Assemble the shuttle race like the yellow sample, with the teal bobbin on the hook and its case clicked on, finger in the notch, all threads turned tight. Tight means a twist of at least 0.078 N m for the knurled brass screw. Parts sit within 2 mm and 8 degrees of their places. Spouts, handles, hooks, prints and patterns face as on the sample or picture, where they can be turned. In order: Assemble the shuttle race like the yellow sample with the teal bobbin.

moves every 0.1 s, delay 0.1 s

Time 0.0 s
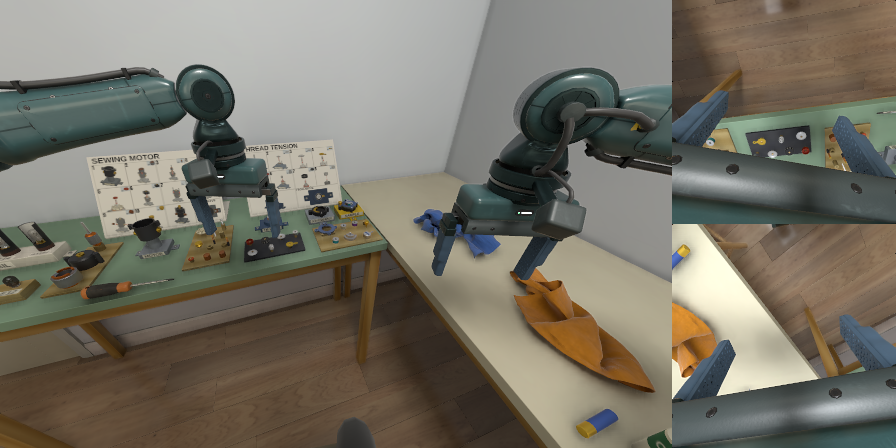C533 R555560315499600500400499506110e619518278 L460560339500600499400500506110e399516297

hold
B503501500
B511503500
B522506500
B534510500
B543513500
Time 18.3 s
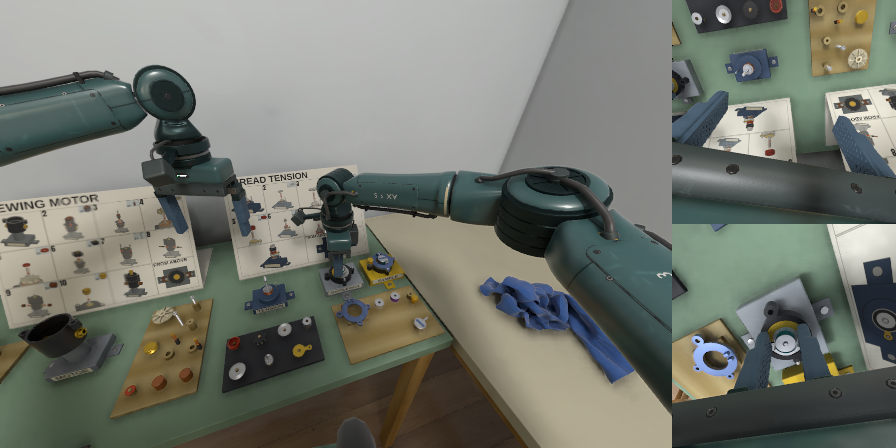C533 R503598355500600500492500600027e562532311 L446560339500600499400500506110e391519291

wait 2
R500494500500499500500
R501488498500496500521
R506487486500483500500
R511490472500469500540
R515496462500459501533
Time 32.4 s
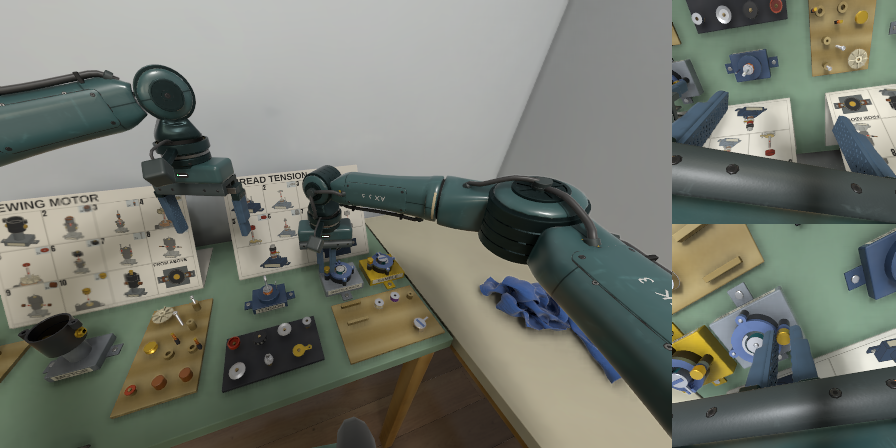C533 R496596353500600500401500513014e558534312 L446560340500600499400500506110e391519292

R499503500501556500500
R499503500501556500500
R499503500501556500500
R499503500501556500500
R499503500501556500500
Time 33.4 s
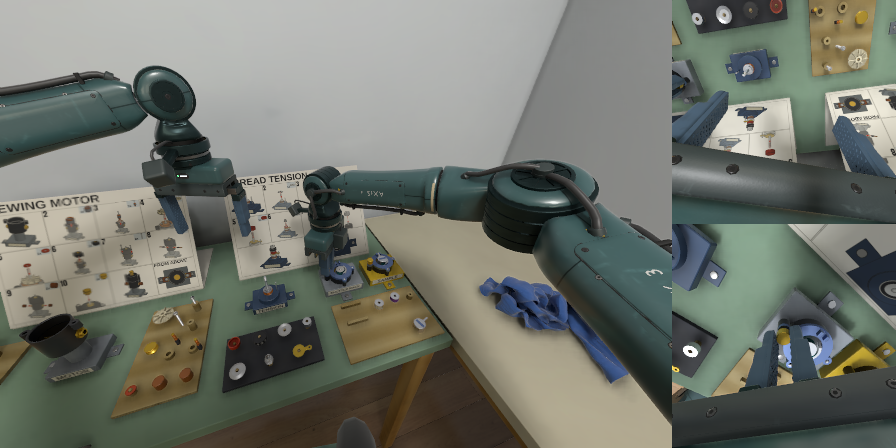C533 R496596353500600499554501584014e557529311 L446560340500600499400500506110e391519292

R499503501502556499500
R499503502501557499500
R499503502501556500500
R500503502501556500500
R500503502501556500500e495492498
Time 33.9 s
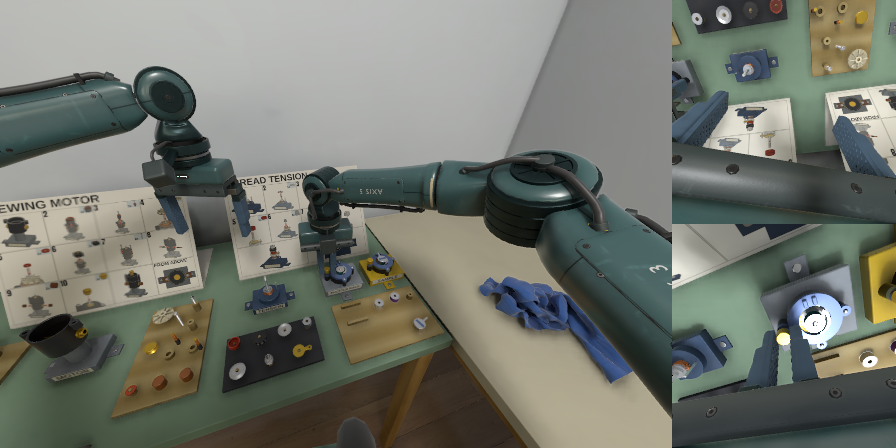C533 R496596353500600499600500499014e556527311 L446560340500600499400500506110e391519292

R500503502501556499500
R500503502501556499500
R500503502501556499500
R500502502501557499500
R501502501502556500500
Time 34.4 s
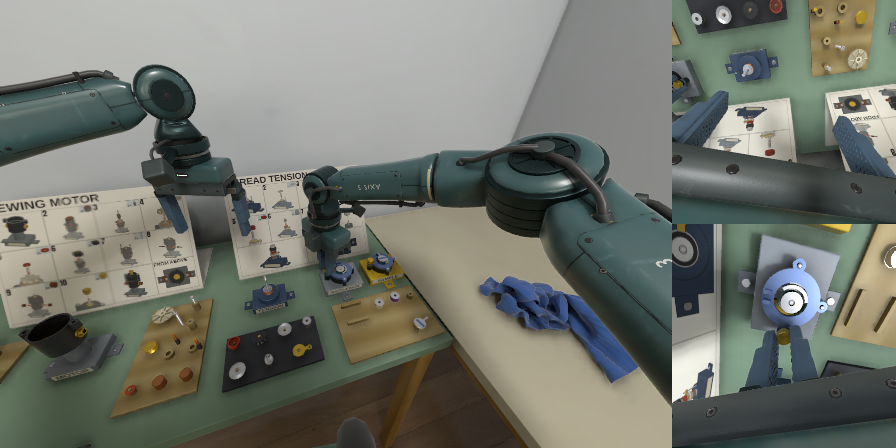C533 R496596353500600499552499415014e553522309 L446560340500600499400500506110e391519292

R501502501502555500500
R501502501501546499500
R501502501500534499500
R501502501500519500500
R501502501500508500500
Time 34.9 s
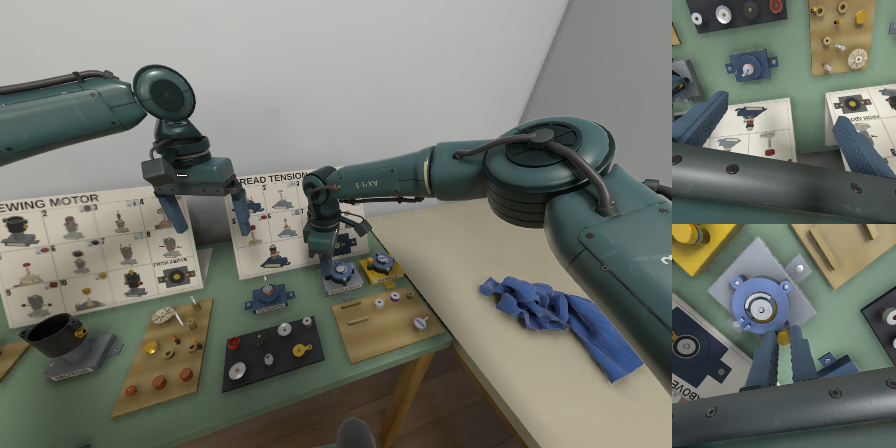C533 R496596353500600500476500403014e552520308 L446560340500600499400500506110e391519292

hold
hold
R500500500
hold
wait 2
R500500500500500500510
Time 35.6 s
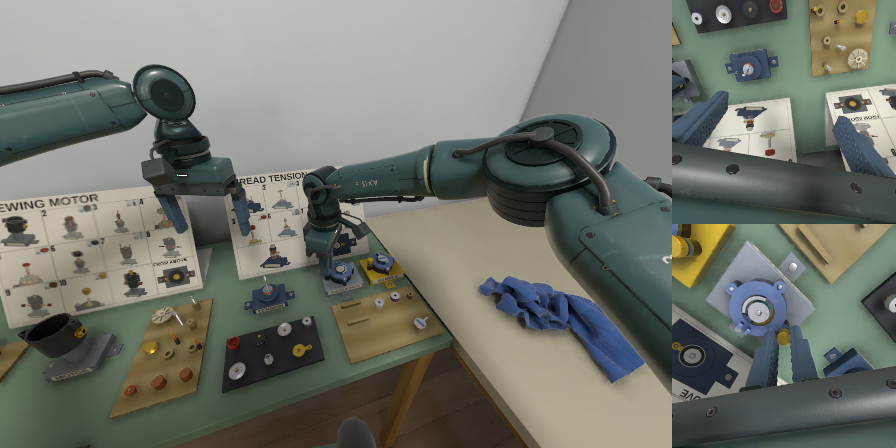C533 R496596353500600500472500404014e552519308 L446560339500600499400500506110e391519291

R500501501500500500508
R501501501
R501501500
R500500500500499499500
R500500500500489499500
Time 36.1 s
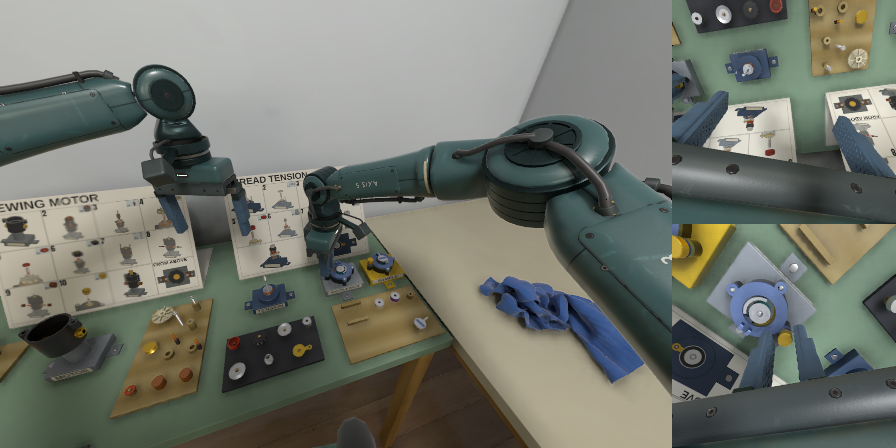C533 R496596353500600500473500404022e552520308 L446560339500600499400500506110e391519291

R500501500500475500500
R500501500500461501500
R500500500499452500500
R500500499499447500500
R499500500499445500500
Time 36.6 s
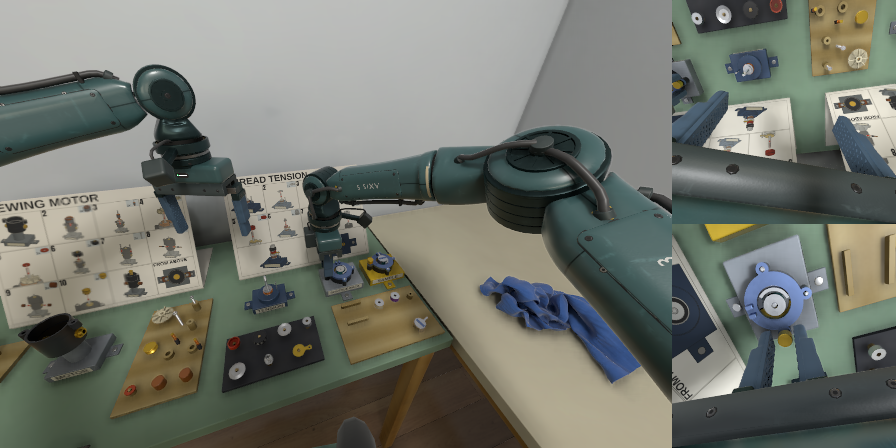C533 R496597353500600500542500409022e554523309 L446560339500600499400500506110e391519291

R500500500500445500500
R500500500500445500500
R500500500499445500500
R500500500499445500500
R500500500500445500500
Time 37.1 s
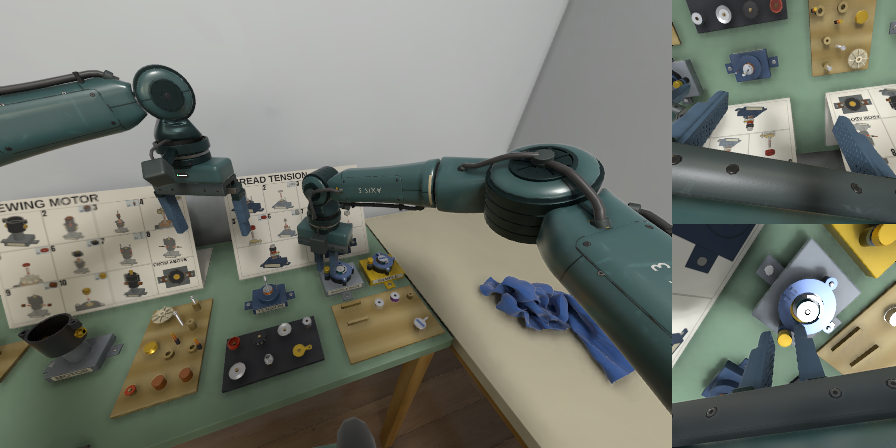C533 R496597353500600500599500487022e556527310 L446560339500600499400500506110e391519291

R500500500500445500500
R500500500499445500500
R500501500499445500500
R500500500499445500500
R500500500499445500500
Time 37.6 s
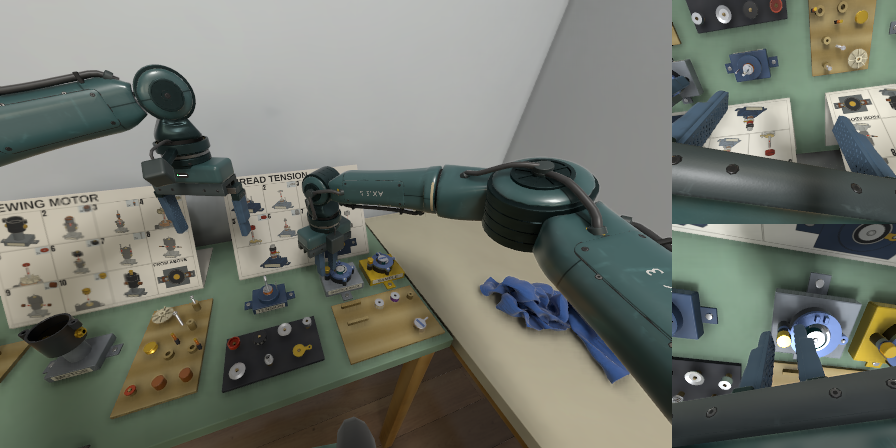C533 R496597353500600500564500577022e557530311 L446560339500600499400500506110e391519291

R500500500499445500500
R500500500499445500500e501502500
R500500500499445500500
R500500500500444500500
R500501500499445501500
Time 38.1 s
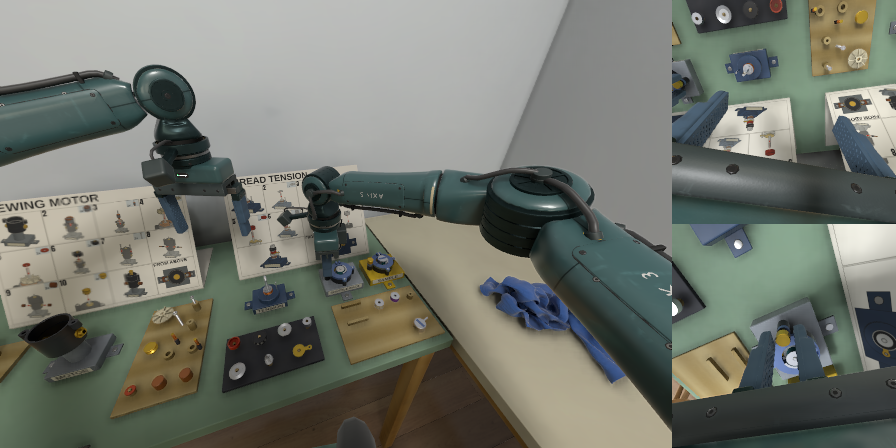C533 R496597353500600500469500595022e558532311 L446560339500600499400500506110e391519291

R500500500499445500500
R500500500499445500500
R499500499499445500500
R500500500499445500500
R500500500500445500500
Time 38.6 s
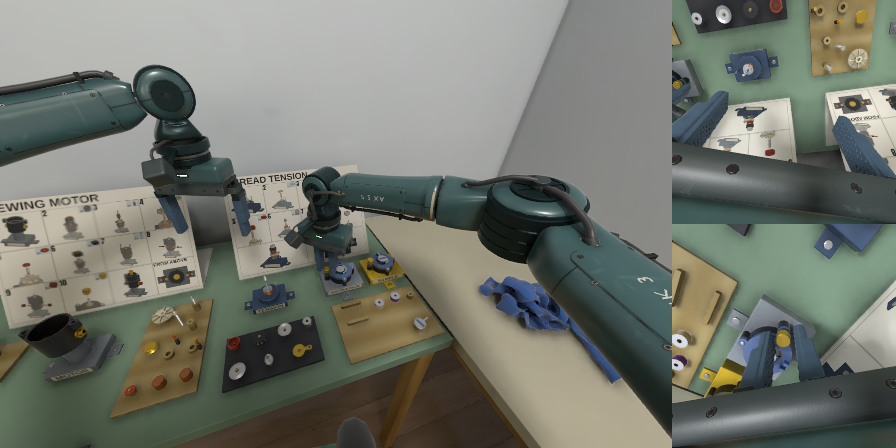C533 R496597353500600500403500526022e558535312 L446560339500600499400500506110e391519291

R500500500500445500500
R500500500499445500500
R500500500499453500500
R500500500499463500500
R500500500500478500500
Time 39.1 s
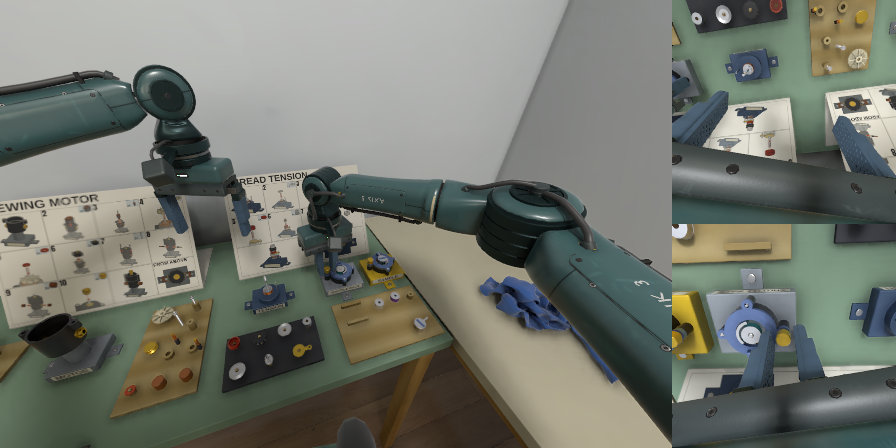C533 R496597353500600500419500442022e559537312 L446560339500600499400500506110e391519291

hold
hold
R500500500500500500478
hold
hold
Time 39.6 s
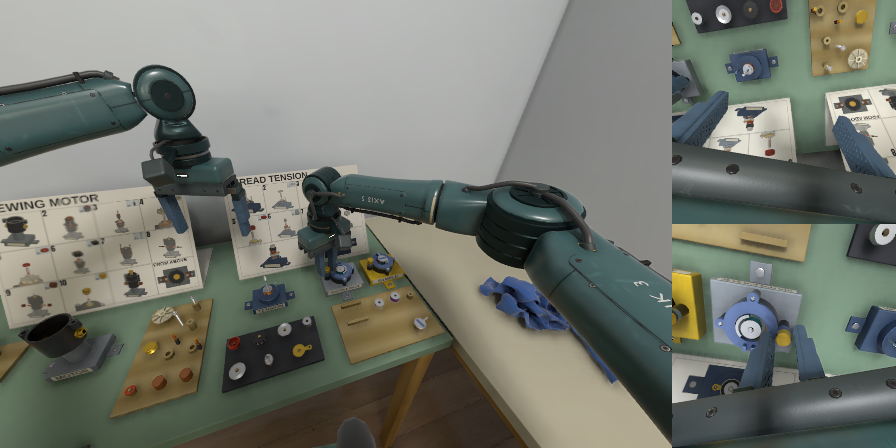C533 R496597353500600500424500436015e559537312 L446560339500600499400500506110e391519291

hold
hold
hold
R500500500500514500500
R500500500500528500500
R500500500500541500500e499493499
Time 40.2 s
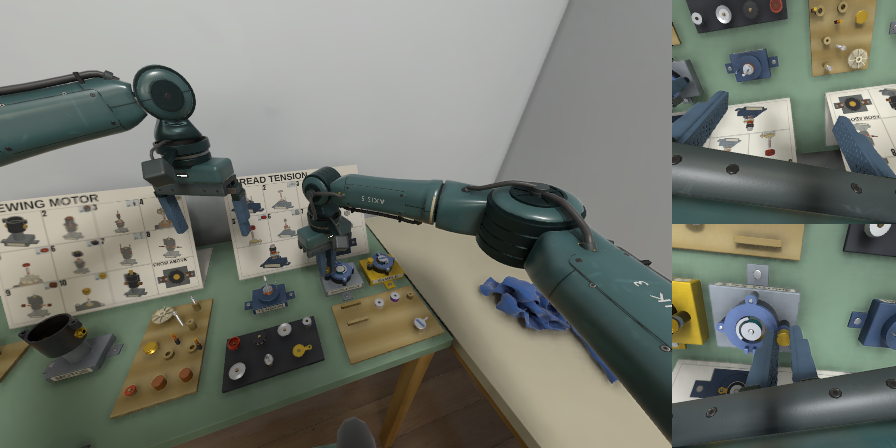C533 R496597353500600500412500452014e559537312 L446560339500600499400500506110e391519291

R500500500501550500500
R500500500501554500500
R499500500501555500500
R499500500501555500500
R499500500501555500500
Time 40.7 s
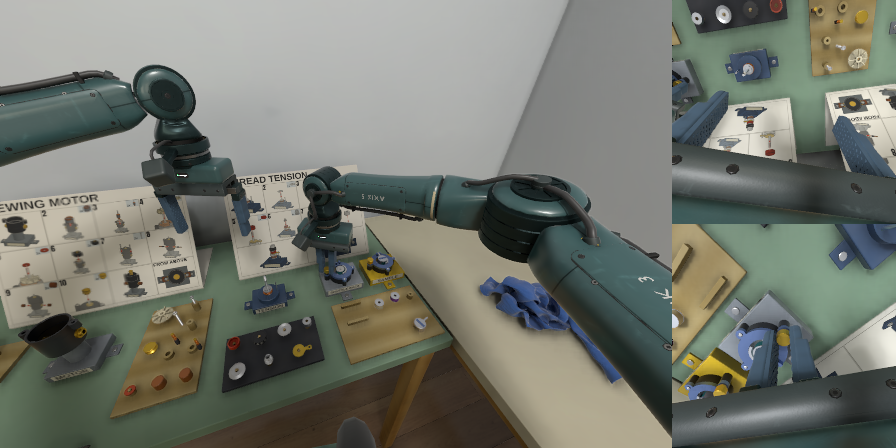C533 R496597353500600499406500535014e558534312 L446560339500600499400500506110e391519291

R499500500501555499500
R499500500501555499500
R499500500501555500500
R499500500501554500500
R499500500501554500500
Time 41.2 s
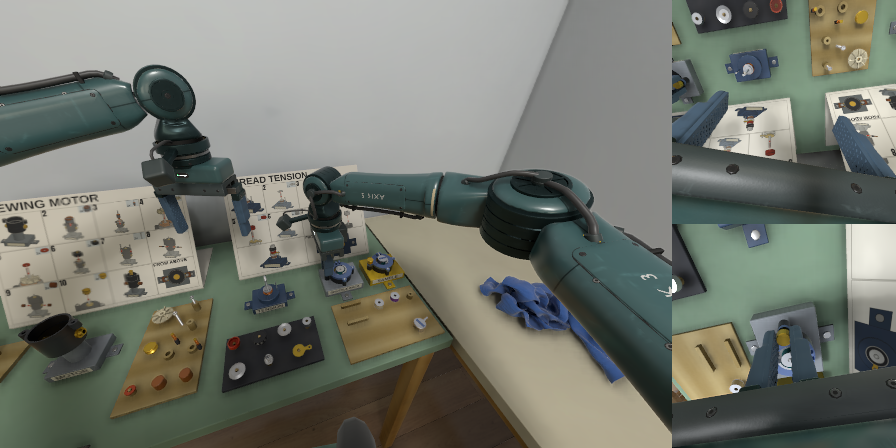C533 R496597353500600499489501599014e558532311 L446560339500600499400500506110e391519291

R499500501502555499500
R499500501502555499500e495491499
R499500501502555500500
R499500501502555500500
R499500501502555500500
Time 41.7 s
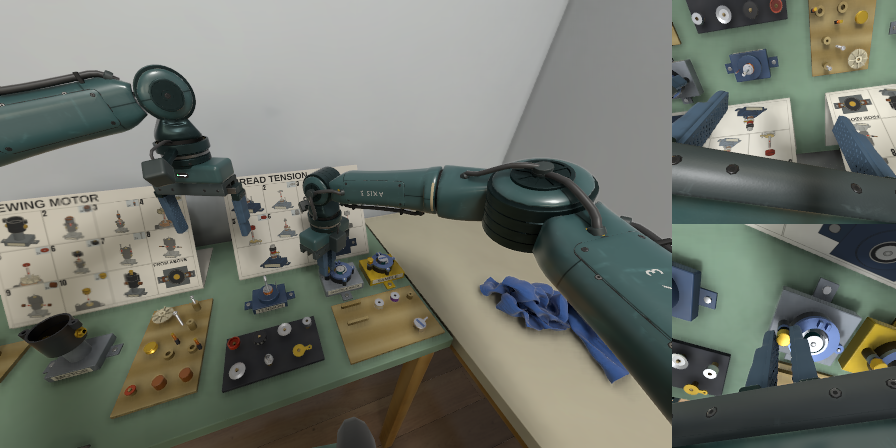C533 R496597353500600499578501563014e557529311 L446560339500600499400500506110e391519291

R499500501502555500500
R499500501501556499500
R499499501501555499500
R500499501501555499500
R500499501502555499500
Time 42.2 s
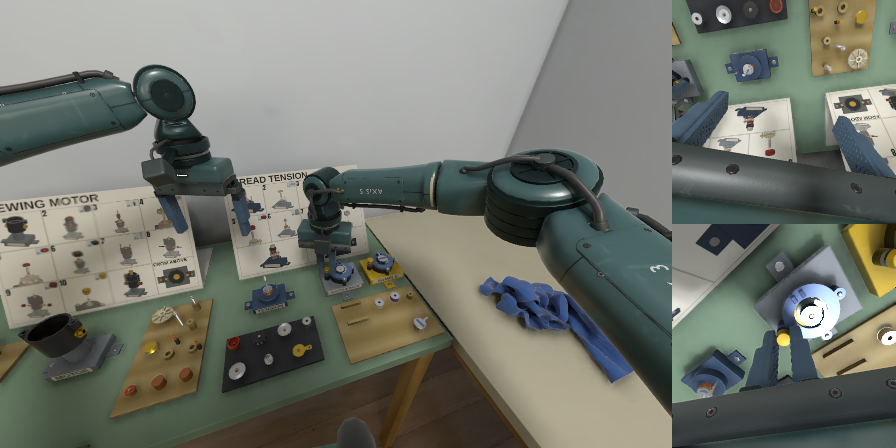C533 R496597353500600499598500478014e556527310 L446560339500600499400500506110e391519291

R500499501502556499500e494488497
R500499501501555499500
R500499501501555499500
R500499501501555499500
R500499501501554499500
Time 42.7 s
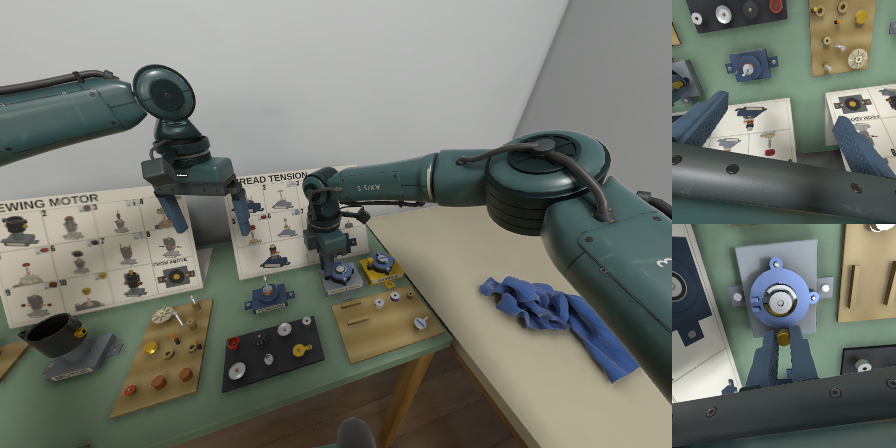C533 R496597353500600500524500403014e553522309 L446560339500600499400500506110e391519291

R501499501501545500500
R501499501501534500500
R501499501501519499500
R500499501501507499500
hold
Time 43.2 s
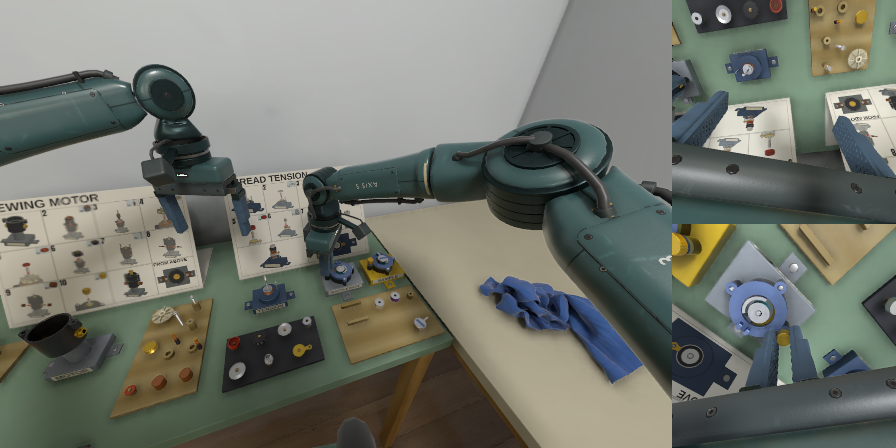C533 R496597353500600499473499404014e552520308 L446560339500600499400500506110e391519291

hold
R501499501501500500510
R501499500501500500508
hold
hold
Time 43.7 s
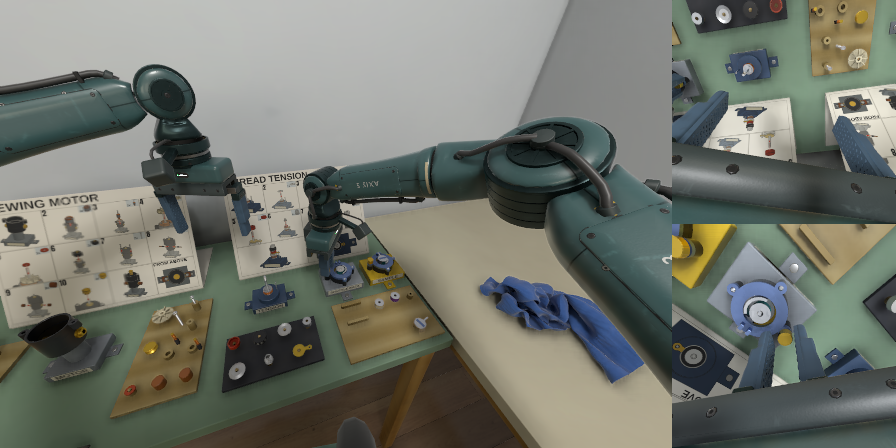C533 R496596353500600500472500404021e553520308 L446560339500600499400500506110e391519291

R500501500500497500500
R500501500499486500500
R500501500499473500500
R499500500500459500500
R500500500500450500500
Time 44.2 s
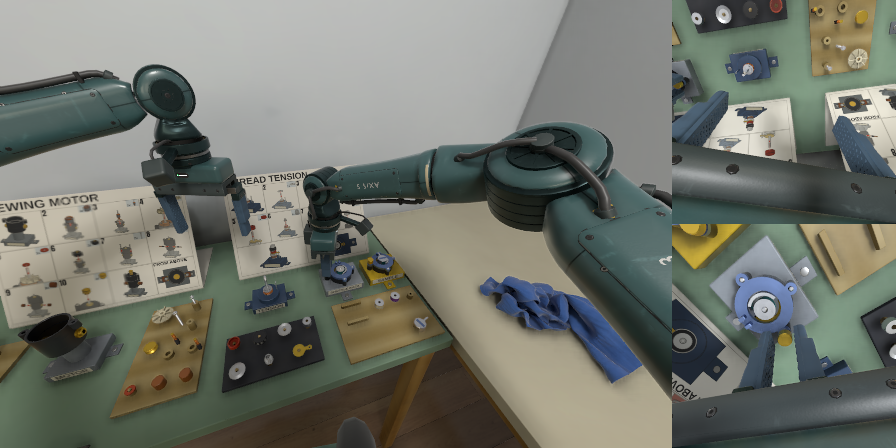C533 R496597353500600500509500400022e553522309 L446560339500600499400500506110e391519291

R500500500499446500500
R500500500499445500500
R500501500500445500500
R500500500500445500500
R500500500499445500500
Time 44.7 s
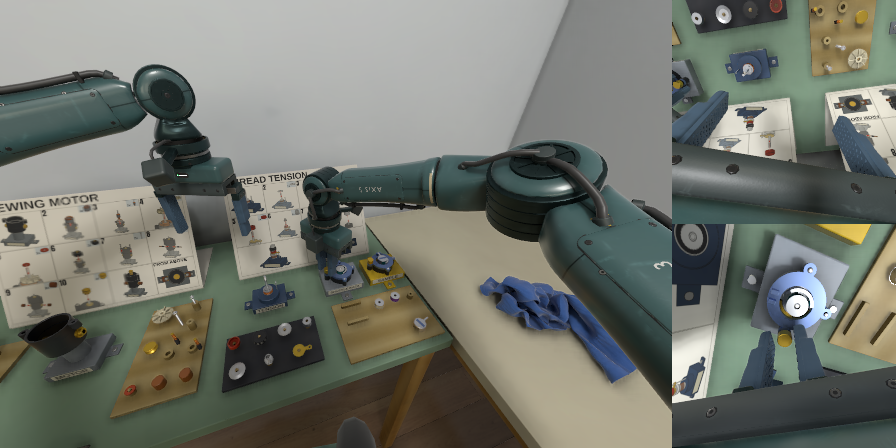C533 R496597353500600500588500453022e556526310 L446560339500600499400500506110e391519291

R500500500499444500500
R500500500500444500500
R500500500500445500500
R500500500499445500500
R500500500499445500500e500503501
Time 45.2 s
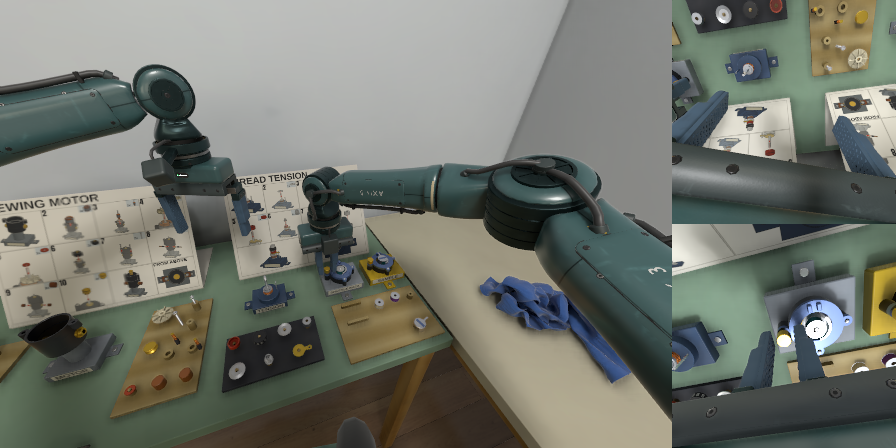C533 R496597353500600500592500540022e557529311 L446560339500600499400500506110e391519291

R500501500499444500500
R499500500500445500500
R500500500499445500500
R500500500499445500500
R500500500499445500500
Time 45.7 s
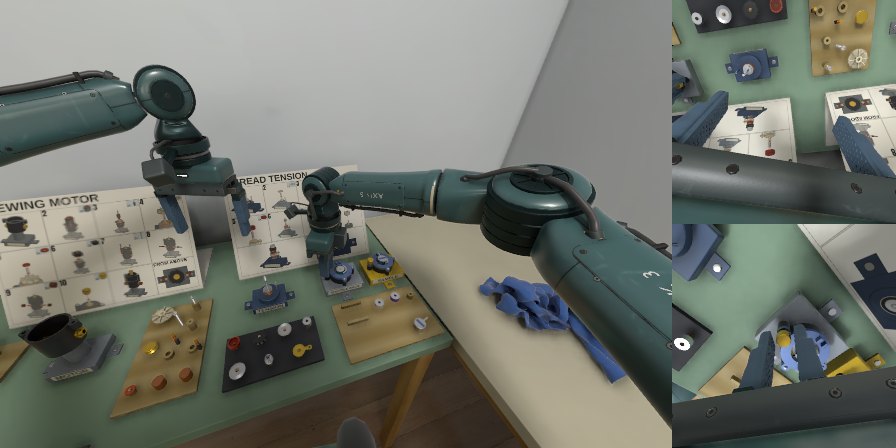C533 R496597353500600500515500599022e557531311 L446560339500600499400500506110e391519291

R500500500499445500500
R500500499499445500500
R500500500500445500500
R500500500499445500500
R500500500499444500500
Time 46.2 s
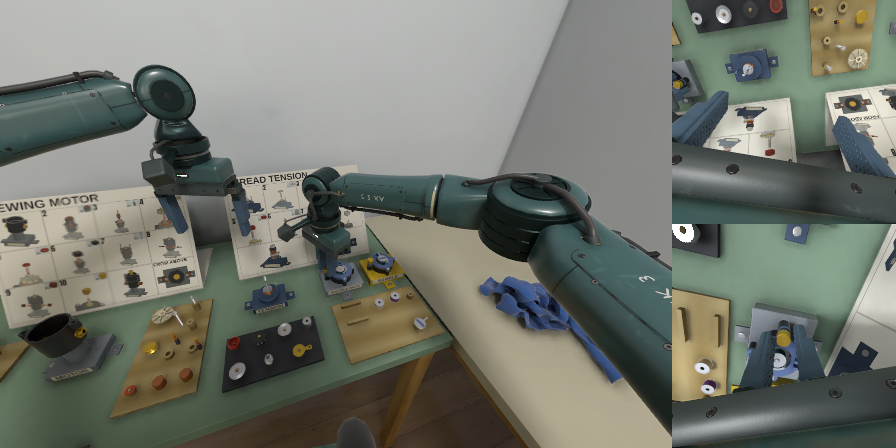C533 R496597353500600500418500558022e558534312 L446560339500600499400500506110e391519291

R499500500499445500500
R500500500499444500500
R500500500499445500500
R500501500499446500500
R500500500500455500500
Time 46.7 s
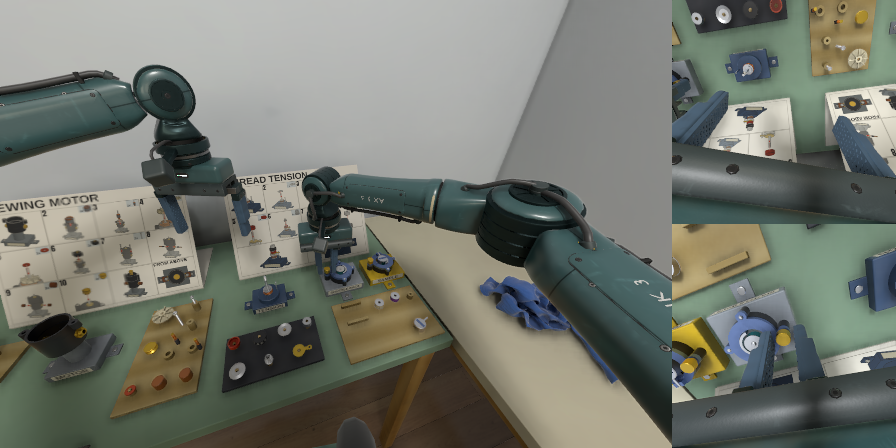C533 R496597353500600500407500463022e558537312 L446560339500600499400500506110e391519291

R500500500500466500500
R500500500500481500500
hold
hold
R500500500500500500478
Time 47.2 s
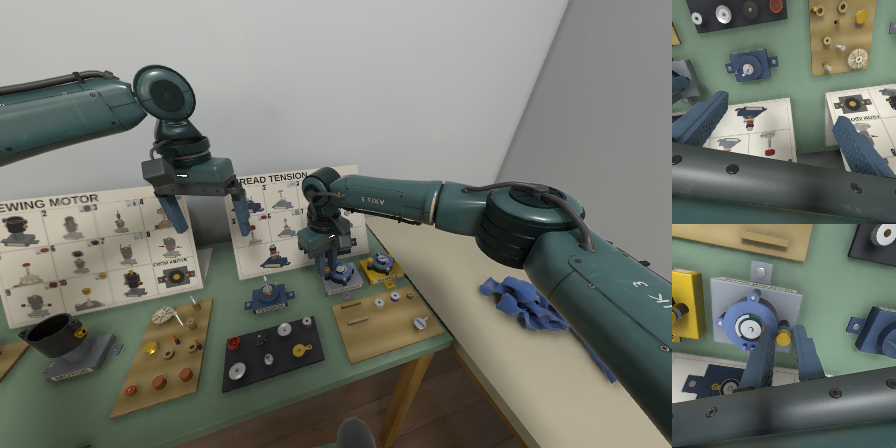C533 R496597353500600500424500435021e559537312 L446560339500600499400500506110e391519291

hold
hold
hold
hold
hold
R500500500500514500500e498495500
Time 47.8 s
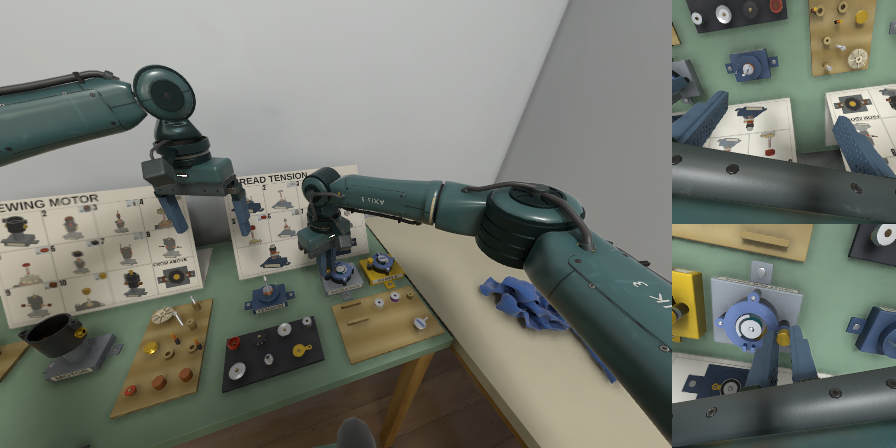C533 R496597353500600500424500435013e559537312 L446560339500600499400500506110e391519291

R500500500500529500500
R500500500500541500500
R500500500501550500500
R500500500501554500500
R499500500501555500500
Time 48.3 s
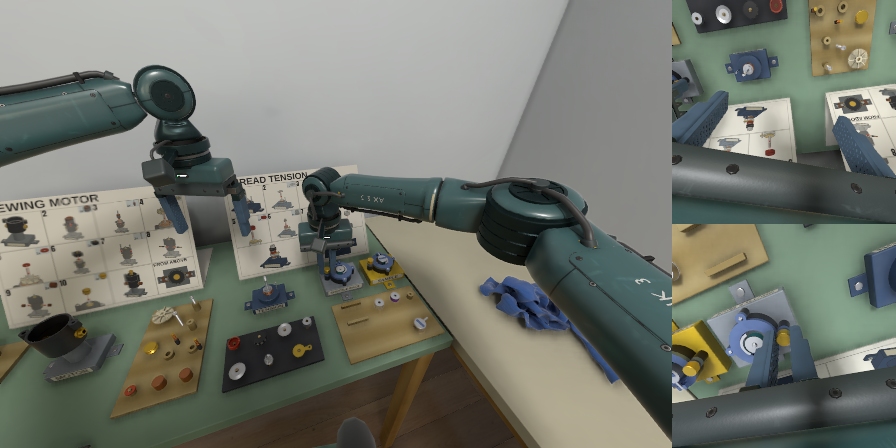C533 R496597353500600500400500505013e558535312 L446560339500600499400500506110e391519291

R499500500501555500500
R499500500501555500500
R499500500501554500500
R499500500502555500500
R499500500502555500500e497492500
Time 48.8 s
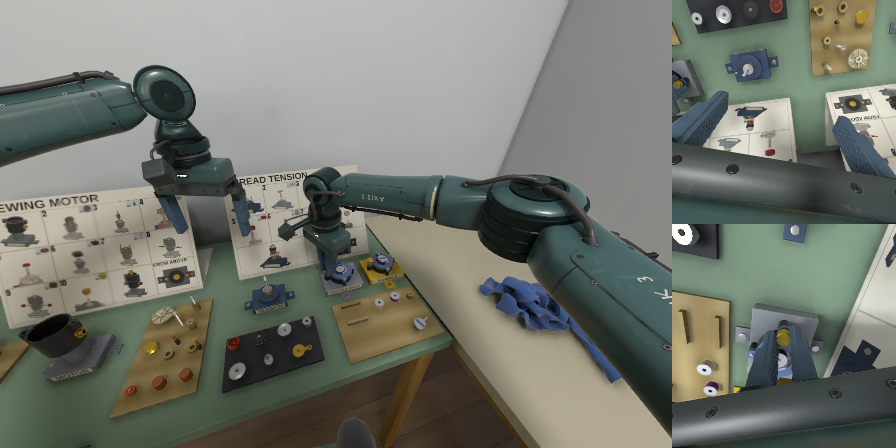C533 R496597353500600499450501587013e558534312 L446560339500600499400500506110e391519291

R499499500501555500500
R499499500501556500500
R499499500502555500500
R499499501502555499500
R499499501501555500500
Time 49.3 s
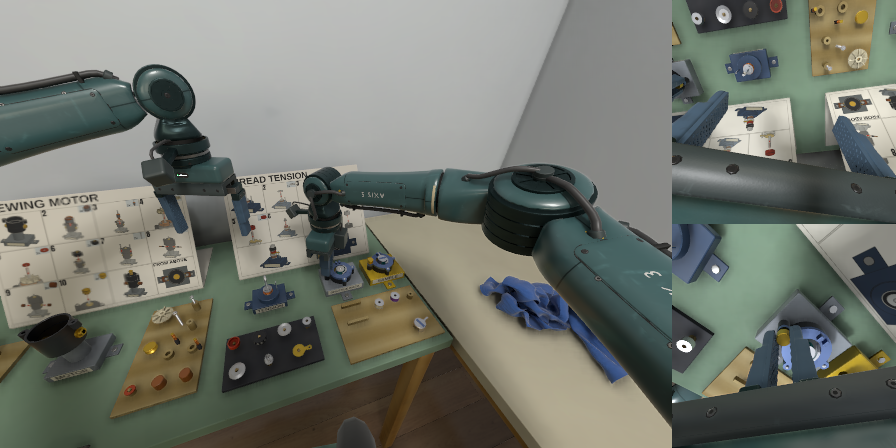C533 R496597353500600499546501589013e557531311 L446560339500600499400500506110e391519291

R499499501501556500500
R499499501502555500500
R499499501502555499500
R499499501502556499500e496491498
R499499501501556499500
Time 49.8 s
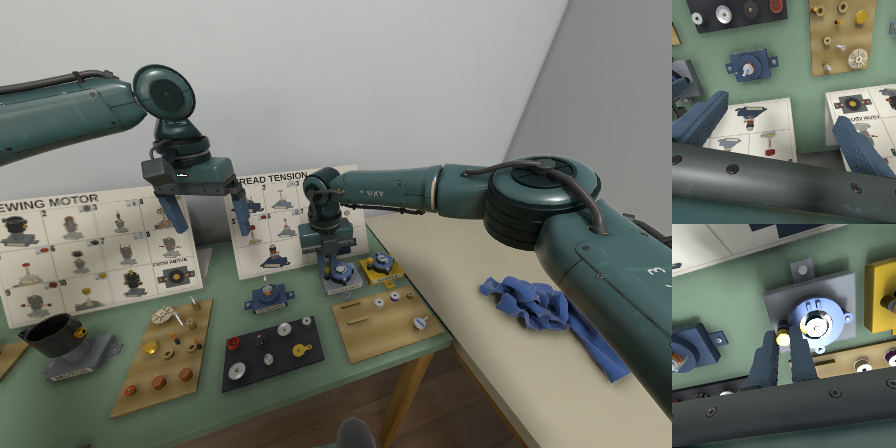C533 R496597353499600499600501507013e557528311 L446560339500600499400500506110e391519291

R500499501501555499500
R500499501501555499500
R500499501501555499500
R500499501501555499500
R500499501501556499500e493489497
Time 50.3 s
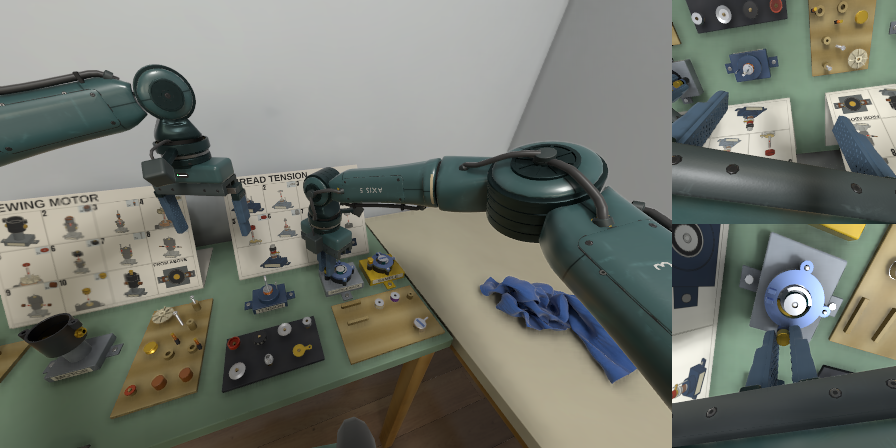C533 R496597353499600500560500420013e555525310 L446560339500600499400500506110e391519291

R500499501501556499500
R501499501501554499500
R501499501501545499500
R501499501501533499500
R501499501501519500500
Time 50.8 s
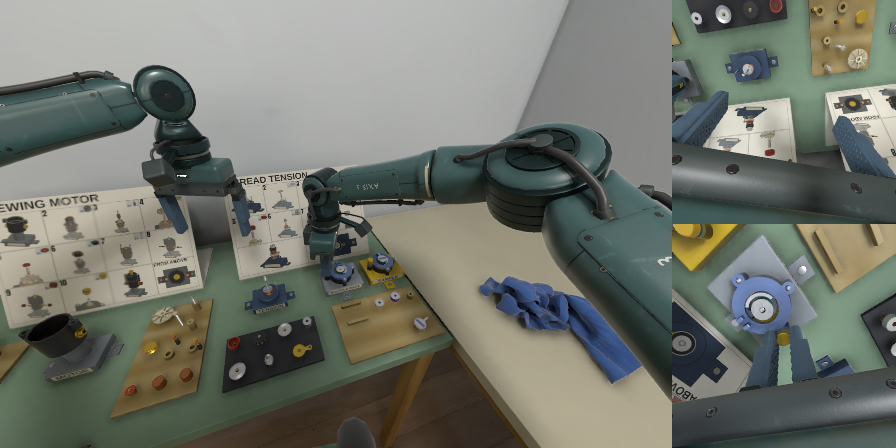C533 R496597353500600500479500402013e553521308 L446560339500600499400500506110e391519291

hold
hold
hold
R501499500500500500510
R500499500500500500508
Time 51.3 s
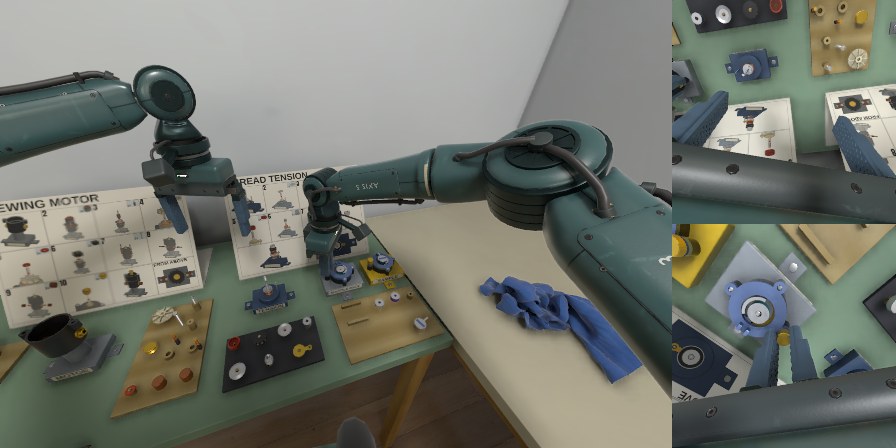C533 R496597353500600500472500404019e553521308 L446560339500600499400500506110e391519291

hold
hold
R500501500500492500500
R500501500500479500500
R500500500500466500500
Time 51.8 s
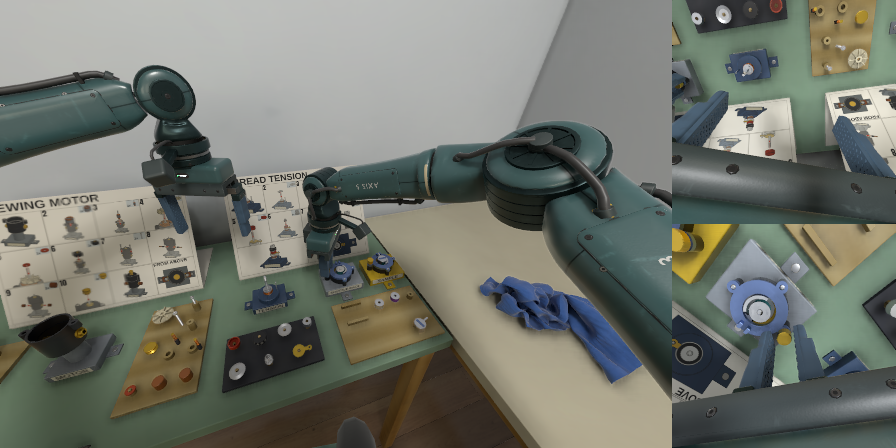C533 R496597353500600500480500402021e553521308 L446560339500600499400500506110e391519291

R500500499499454500500
R500500499499447500500
R500500500500445500500
R500501500500445500500
R500500500500445500500
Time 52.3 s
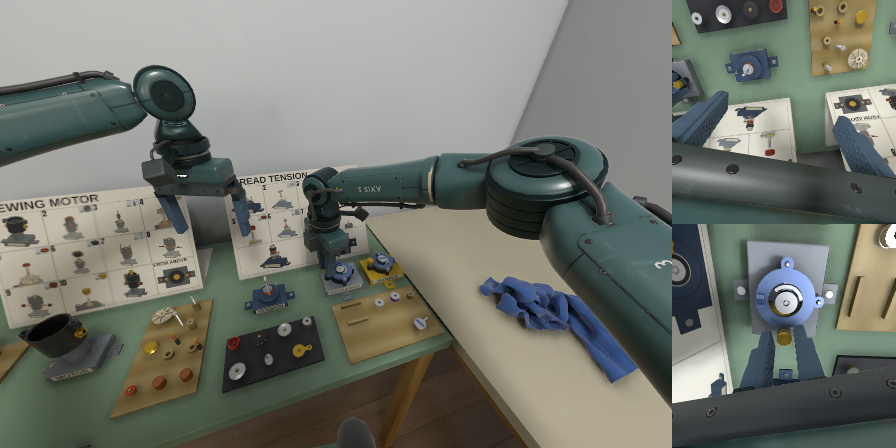C533 R496597353500600500563500422021e555524310 L446560339500600499400500506110e391519291

R500500500499444500500
R500500500499445500500
R500500501500445500500
R500500500500444500500
R500500500499445500500
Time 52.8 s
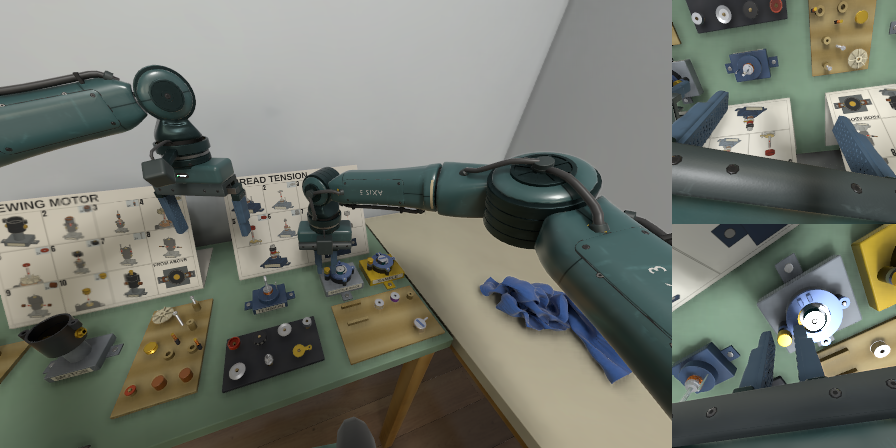C533 R496597353500600500598500522021e557529311 L446560339500600499400500506110e391519291

R500500500499445500500
R500501500500445500500
R500500500500444500500
R500500500499445500500e500502500
R500500500499445500500
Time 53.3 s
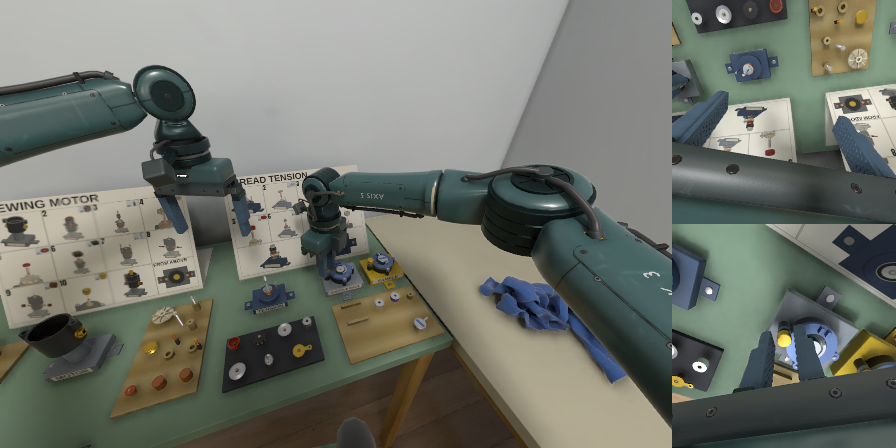C533 R496597353500600500534500594021e558531311 L446560339500600499400500506110e391519291

R499500500499445500500
R500500500499445500500
R500500500499445500500
R500500500500445500500
R500500500500445500500
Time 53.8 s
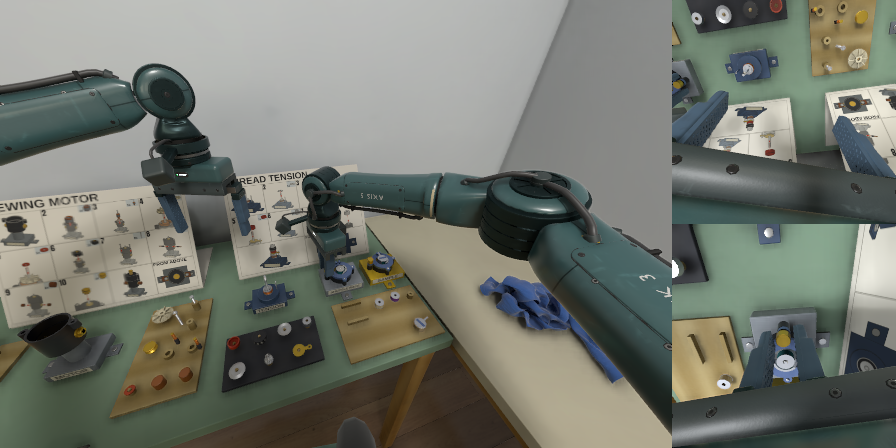C533 R496596353500600500439500579021e558534311 L446559339500600499400500506110e391519291

R500500499499444500500
R500500500499445500500
R500500500499445500500
R500500500499445500500
R500500500499445500500
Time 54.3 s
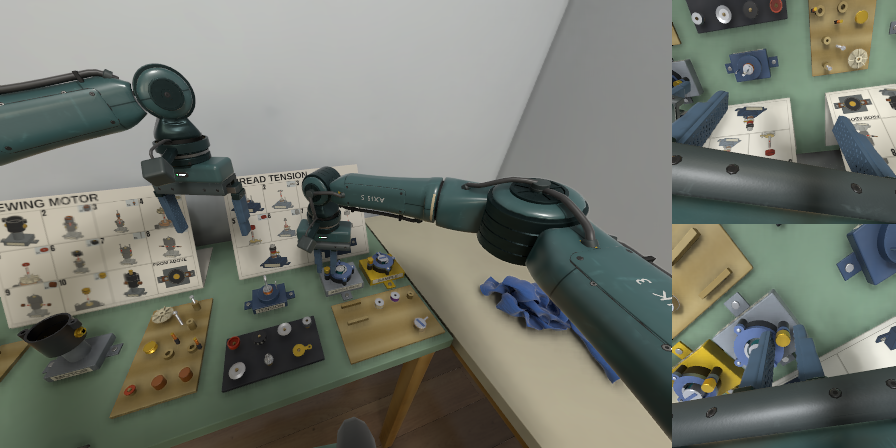C533 R496596353500600500400500490021e558536312 L446559339500600499400500506110e391519291

R500501500500450500500
R500500500500460500500
R500500500500474500500
R500500501500488500500
hold
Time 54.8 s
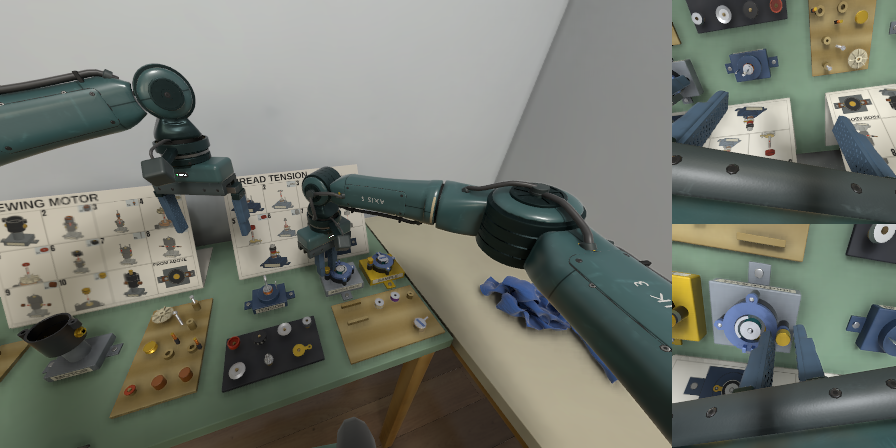C533 R496597353500600500424500435021e559537312 L446559339500600499400500506110e391519291

hold
R500500499500500500479
hold
hold
hold
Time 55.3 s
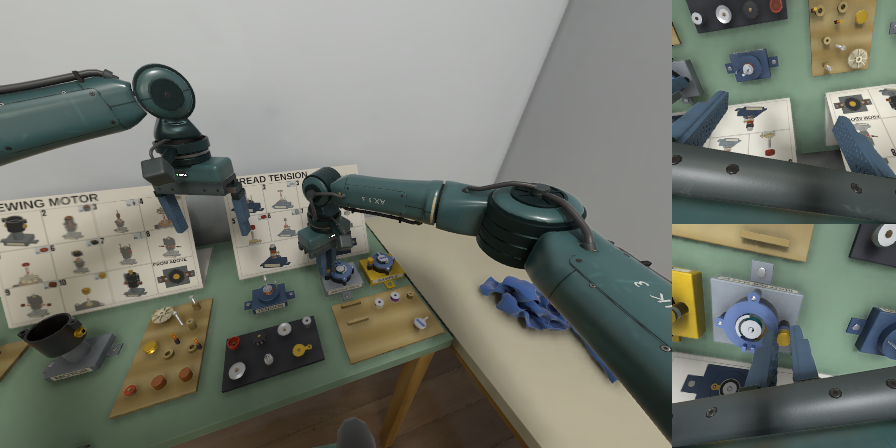C533 R496597353500600500425500434014e559537312 L446559339500600499400500506110e391519291

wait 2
R499500500500514500500
R499500500500529500500e497496500
R499500500500542500500
R499500500500550500500
R499500500501554500500
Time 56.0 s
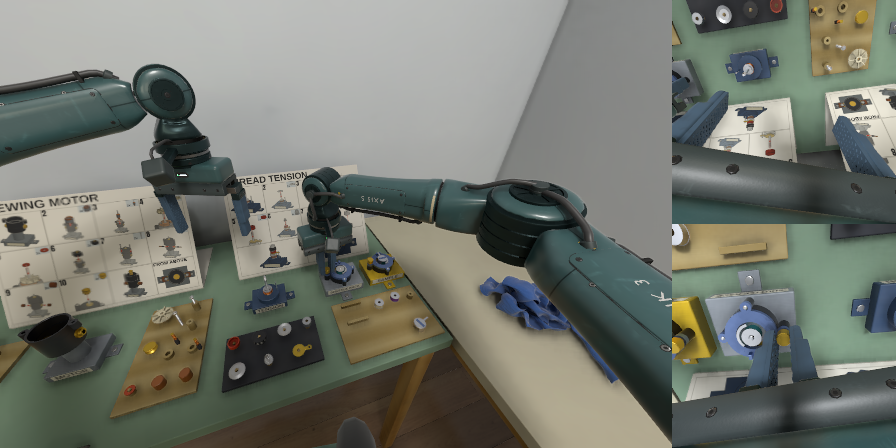C533 R496597353500600500403500475014e558536312 L446560340500600499400500506110e391519291

R499500500501555500500
R499500500501556500500
R499500500501555500500
R499499500501555500500e497493500
R499499500501555500500
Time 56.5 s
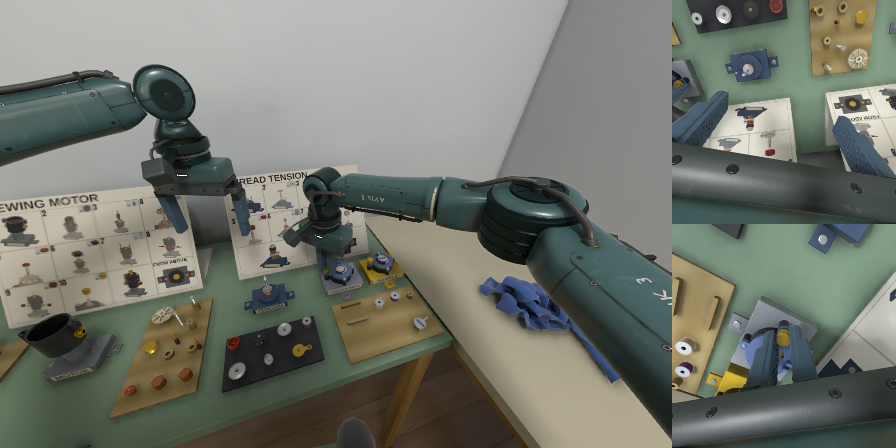C533 R496597353500600499420500560014e558535312 L446560339500600499400500506110e391519291

R499499500501556499500
R498499500501556499500
R498499500502556500500
R498499500502555500500
R498499500501555500500
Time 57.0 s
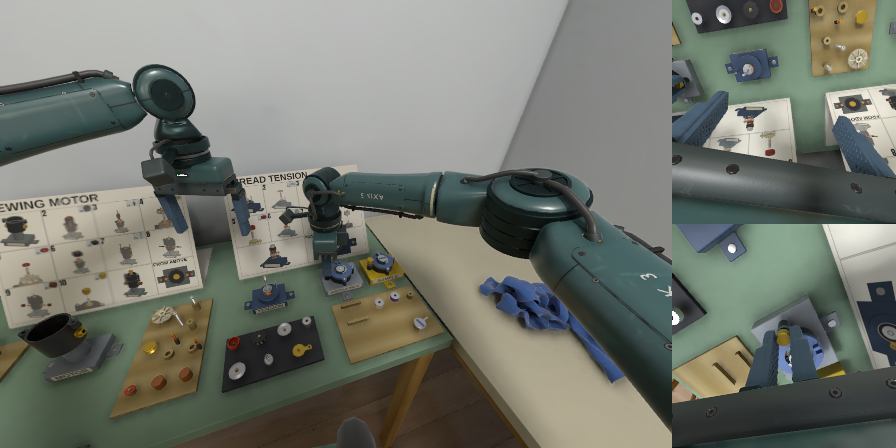C533 R496597353500600499517501598014e558532311 L446560339500600499400500506110e391519291

R498499501501556500500
R499499501502556500500e497491499
R499499501502553499500
R499499501502541499500
R499499501501527500500
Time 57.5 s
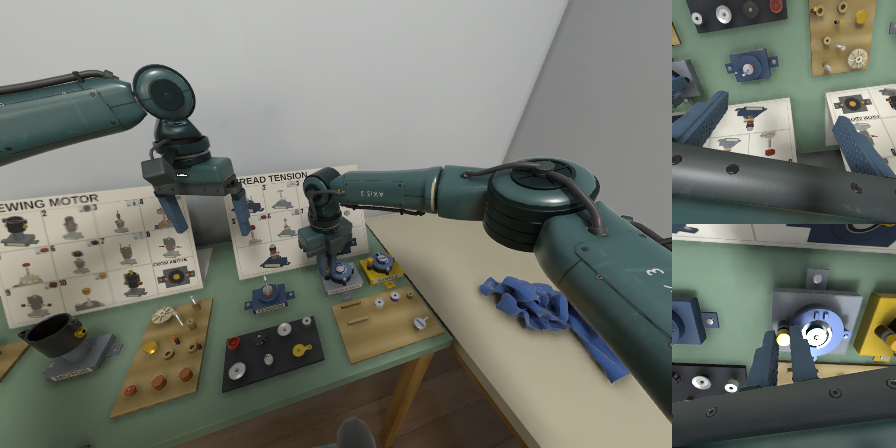C533 R496597353500600499588501548014e557529311 L446560339500600499400500506110e391519291

R499499501501520500500
R499499501501518500500
R499499501501518500500
R499499501501520499500
R499499501501533499500
